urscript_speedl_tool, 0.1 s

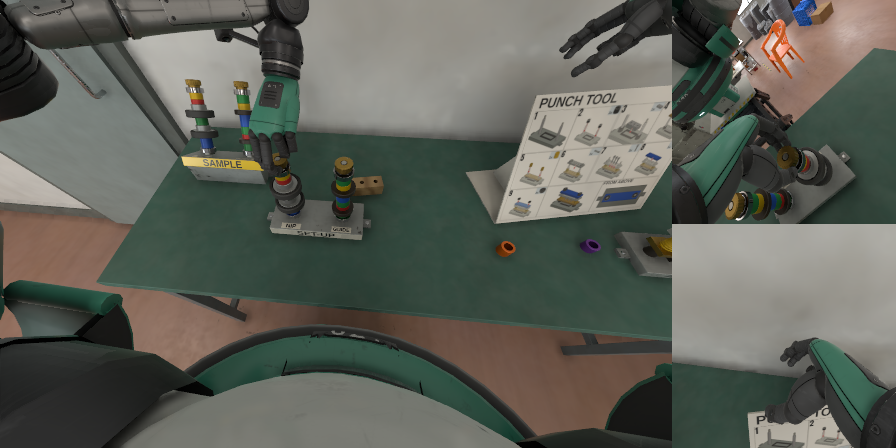R 463 207 500, -48 86 15, 30 0 95, 70, tips 15 4 124, 24 89 125, 6 89 125, -10 40 66, -21 40 59. L -117 307 336, 0 100 -1, 26 1 97, 29, tips 15 -24 125, 23 -68 125, 6 -67 125, -10 -43 56, -22 -41 51. Base. Head 8 55. Camera 524, -1 85 52, 100 1 0

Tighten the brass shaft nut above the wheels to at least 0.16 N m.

speedl(in_tool([0.000, 0.000, 0.000, 0.00, 0.00, 0.00]), a=5) # right
rq_move(69) # right
set_thumb([0.000, 0.000, 0.000]) # right
set_index([0.000, 0.000, 0.000]) # right
set_middle([0.000, 0.000, 0.000]) # right
set_ring([0.000, 0.000, 0.000]) # right
set_little([0.000, 0.000, 0.000]) # right
speedl(in_tool([-0.008, 0.003, 0.001, 0.01, -0.07, 0.80]), a=5) # left
rq_move(219) # left
set_thumb([0.000, 0.000, 0.000]) # left
set_index([0.000, 0.000, 0.000]) # left
set_middle([0.000, 0.000, 0.000]) # left
set_ring([0.000, 0.000, 0.000]) # left
set_little([0.000, 0.000, 0.000]) # left
set_base([0.000, 0.000, 0.00])
set_head([0.00, 0.00])
